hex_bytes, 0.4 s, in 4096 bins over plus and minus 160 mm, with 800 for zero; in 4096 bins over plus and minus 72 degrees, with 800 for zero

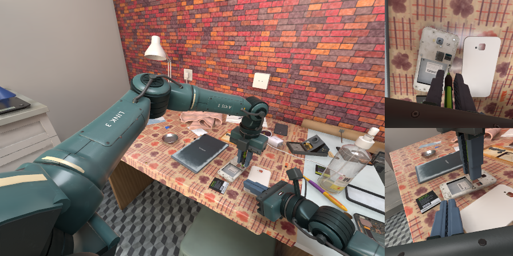R 179 409 344, -49 34 80, 85 0 52, 1. L 187 397 437, 1 100 1, 73 -1 -69, 18. Base. Head 35 30. Camera 456, 0 51 86, 100 0 0

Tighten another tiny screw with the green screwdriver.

800800800800800800FFF8008008007FD8042A9D68800800800800800
